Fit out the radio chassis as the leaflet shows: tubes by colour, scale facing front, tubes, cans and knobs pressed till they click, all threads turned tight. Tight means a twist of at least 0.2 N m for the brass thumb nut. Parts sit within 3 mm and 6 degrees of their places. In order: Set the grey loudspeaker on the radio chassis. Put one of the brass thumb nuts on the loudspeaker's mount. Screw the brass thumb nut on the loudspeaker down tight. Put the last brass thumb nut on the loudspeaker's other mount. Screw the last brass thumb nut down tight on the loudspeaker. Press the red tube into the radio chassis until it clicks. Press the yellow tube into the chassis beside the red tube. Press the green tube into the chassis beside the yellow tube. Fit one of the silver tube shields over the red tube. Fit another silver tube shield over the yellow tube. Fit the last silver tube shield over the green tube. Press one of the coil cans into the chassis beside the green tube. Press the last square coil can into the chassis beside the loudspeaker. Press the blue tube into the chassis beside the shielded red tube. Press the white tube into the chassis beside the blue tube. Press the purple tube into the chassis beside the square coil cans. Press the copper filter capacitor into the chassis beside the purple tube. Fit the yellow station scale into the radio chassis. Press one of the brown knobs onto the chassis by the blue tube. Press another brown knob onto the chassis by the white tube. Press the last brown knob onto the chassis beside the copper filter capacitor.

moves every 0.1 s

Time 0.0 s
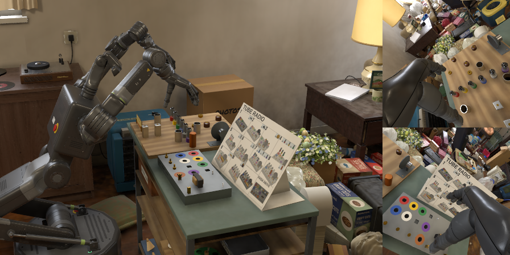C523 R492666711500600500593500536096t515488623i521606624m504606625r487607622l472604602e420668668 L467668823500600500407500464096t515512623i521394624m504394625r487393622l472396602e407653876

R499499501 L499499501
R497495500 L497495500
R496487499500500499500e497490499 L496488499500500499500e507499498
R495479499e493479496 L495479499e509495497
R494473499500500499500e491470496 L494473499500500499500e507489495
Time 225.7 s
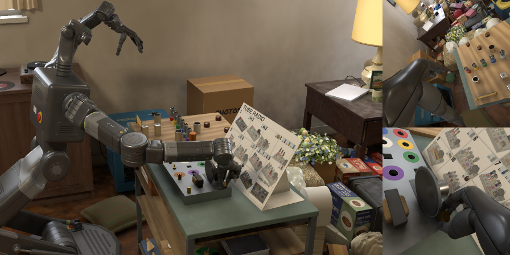C523 R534733672488599506551501586016t514532624i525562625m507564625r490540561l479540556e454682640 L429647833500600500412500452096t515512623i521394624m504394625r487393622l472396602e356635869

R498498501500508500500t505533485m499482492r500500497l500500498
R499497501500508500500t506535483i496483493m499481491l500501498
R499498501500508500500t508537481m499480490r500501498l500501498
R499498500500508499500t509540479i496481492m499479489l500501498
R499498500501508499500i496481492m498478489
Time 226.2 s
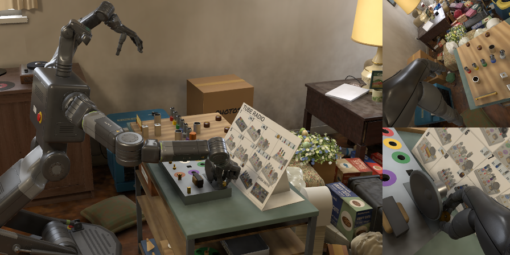C523 R534733672489599508563501578015t512533624i525561625m508565626r491541558l479541552e450680636 L429647833500600500412500452096t515512623i521394624m504394625r487393622l472396602e356635869

R500497501501508500500t510540478m497477488r499501499l500501499
R500498500500508500500t512541478i496481492l500501499
R501498501500508500500m502480490r499501499
R501498501500509500500i495480491m506483492r500502499
R500498501500509500500
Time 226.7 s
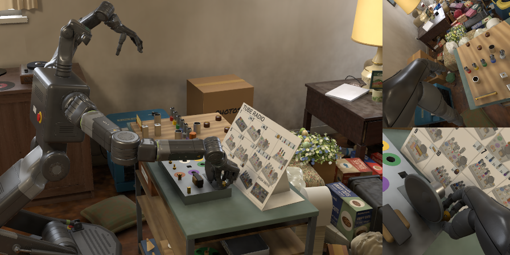C523 R534733672490599510573500568012t510534623i526561625m501562624r490542556l478542551e447678633 L429647833500600500412500452096t515512623i521394624m504394625r487393622l472396602e356635869

R500498501500508500500
R500498501500508500500
R500498501500509500500t515540478i494479490m501480490
R500498500500509500500
R499498501500508500500
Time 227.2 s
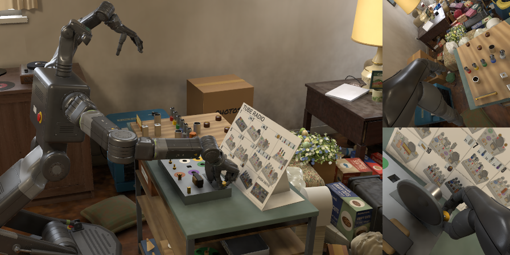C523 R534733672492599511582500557015t510533623i520564625m508562624r490543556l478542551e445676631 L429647833500600500412500452096t515512623i521394624m504394625r487393622l472396602e356635869

R497498502500505500500t515541478m497482491
hold
hold
Rt517541478
R499498501t514532486i502480492m500486493
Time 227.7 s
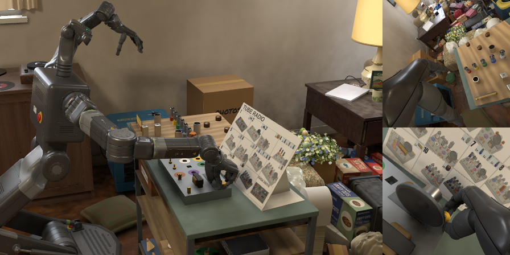C523 R534733672493599511585500553015t509533623i518564625m505562624r490543556l478542551e444675631 L429647833500600500412500452096t515512623i521394624m504394625r487393622l472396602e356635869

Rt505512497i501494498m500495498
Rt500499500i499500500m500501500
Rt500499500i498502500m500501500
Rt500499500i499502500m500502500
Rt501499500i499502500m500502500
Rt502494500i500506500m500505500r500499501l500499501
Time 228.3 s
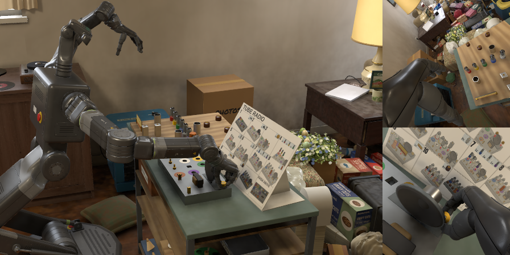C523 R534733672493599511585500553021t507530624i518567625m505565625r490543556l478542551e444675631 L429647833500600500412500452096t515512623i521394624m504394625r487393622l472396602e356635869

Rt506489500i501509500m501508500r500499502
Rt506491500i503506500m501506500r500498506l501498505
Rt504496500i503502500r500499504l501499503
Ri504498500r500499507l501499505
Rl500499504
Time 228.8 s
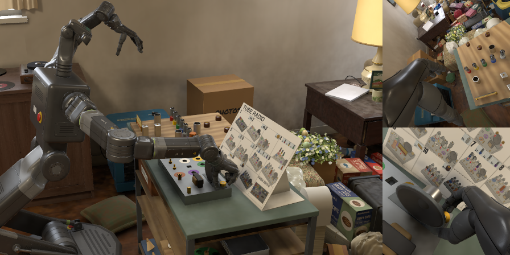C523 R534733672493599511585500553038t514520624i522574625m506572625r490541562l479540556e444675631 L429647833500600500412500452096t515512623i521394624m504394625r487393622l472396602e356635869

Rt501501500r500499503l500499504
Rr500500502l500500502
Rr500500501
hold
hold
R499498500500497500500
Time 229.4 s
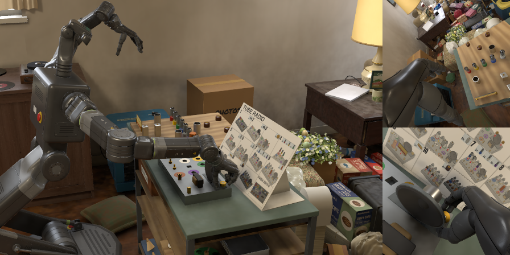C523 R534733672493599511585500553036t515521624i523572625m506572625r490540566l478539559e444675631 L429647833500600500412500452096t515512623i521394624m504394625r487393622l472396602e356635869

R499498500500492500500
R499498501500488500500
R499498501500486500500
R499499501500485500500
R499498500500484500500
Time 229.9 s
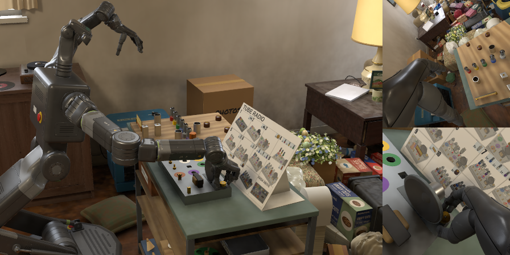C523 R534733672490599510572500570036t515521624i523572625m506572625r490540566l478539559e448679634 L429647833500600500412500452096t515512623i521394624m504394625r487393622l472396602e356635869

R499498500500484500500
R499499501500485500500
R499498501500485500500e512504512
R499498500500485500500
R500498500500487500500
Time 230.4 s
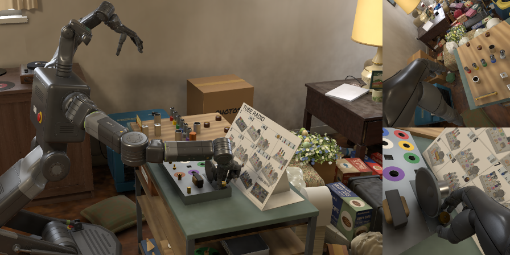C523 R534733672488599507549500587036t515521624i523572625m506572625r490540566l478539559e454682640 L429647833500600500412500452096t515512623i521394624m504394625r487393622l472396602e356635869

R499499501500491500500
hold
R498498500499499500500
hold
hold
R499499500t500501500i500498500m501498500
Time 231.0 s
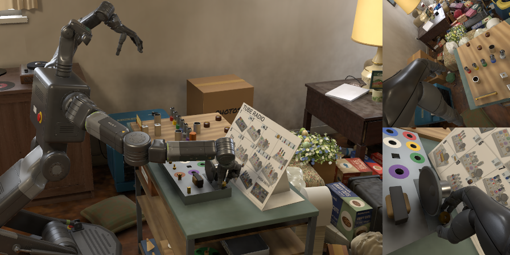C523 R534733672487599505541501591036t515521624i523572625m506572625r490540566l478539559e456683642 L429647833500600500412500452096t515512623i521394624m504394625r487393622l472396602e356635869

R500499500t500503500i500495500m501496500
Rm500496500
Rt500503500i500495500m500496500
Rt500503500i500495500m500496500
Ri500495500m500496500
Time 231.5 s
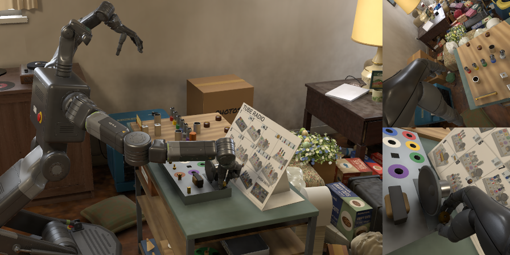C523 R534733672487599505541501591025t515525624i524565625m507566625r490540566l478539559e457683643 L429647833500600500412500452096t515512623i521394624m504394625r487393622l472396602e356635869

Rt500503500i500495500m500496500
Rt500503501i500499500m500498500
Rt500503501m500501500
Rt500504500i500501500
Rt500506500
R498499500501503499500t500507498i499496499m500497499
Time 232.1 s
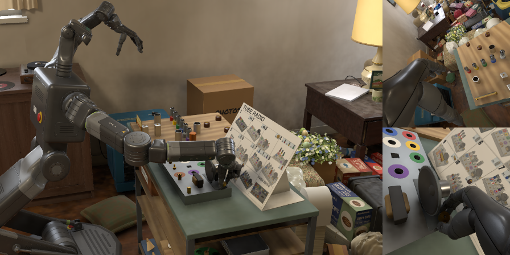C523 R534733672487599505541501591021t515530625i524564626m507566625r490540566l478539559e457683643 L429647833500600500412500452096t515512623i521394624m504394625r487393622l472396602e356635869

R498499501501507499500t502517495i499489497m499491497r500500497l500500498
R499498501500508500500t503525490i498485495m499487495l501500497
R499498500500508500500t504530487i497484494m499484493r500500497
R499498500500508500500i497485494r500500497l501501497
R499498500500508500500t505532486i497483493m500484493r500500497
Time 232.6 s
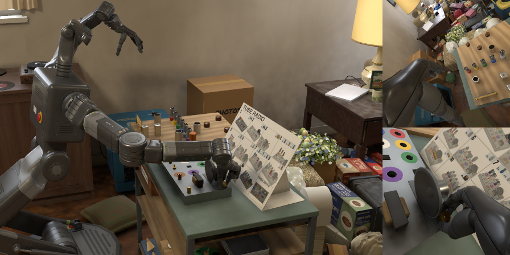C523 R534733672488599507553500585016t513532624i524562625m506564625r490540562l479539556e453682638 L429647833500600500412500452096t515512623i521394624m504394625r487393622l472396602e356635869

R499498500500508500500t507536483i497481492m500482492r500500497l500500498
R499498500500508499500t508539480i496479491m499480491r500500497l500500498
R499498500500508499500t508535483i496481493m499482492l500501498
R500498501500508500500t508531486i496483494m500484493r500501497l500501498
R500498500500508500500t510535483i496481492m501483492l500501498
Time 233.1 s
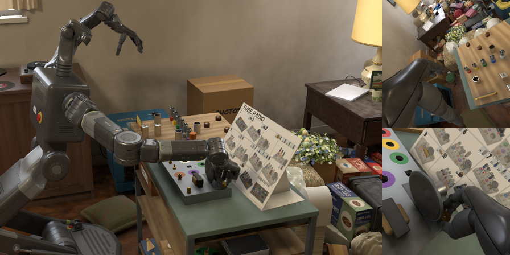C523 R534733672490599509565500576015t511533624i525561625m506564625r490541558l479541553e449679635 L429647833500600500412500452096t515512623i521394624m504394625r487393622l472396602e356635869

R500498500500508500500t511539480i495479491m499480491
R499498500500508500500t511540478i495479490m498479490r499501499l500501499
R500498500500509499500
R501498499500509499500t514540478i497478490m502480490r499502499
R501498499500509500500
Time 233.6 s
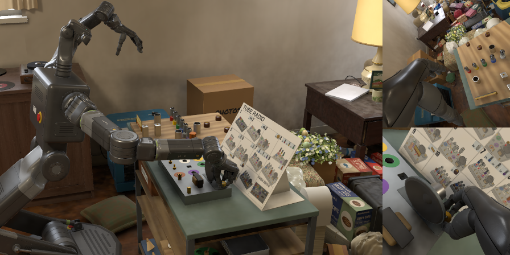C523 R533733673491599510574500567013t508533623i523560625m500562624r490542556l478542551e446677633 L429647833500600500412500452096t515512623i521394624m504394625r487393622l472396602e356635869

R501498498500509500500
R501498498500509499500t517540478
R501498498500509499500
R499498500500508500500
hold
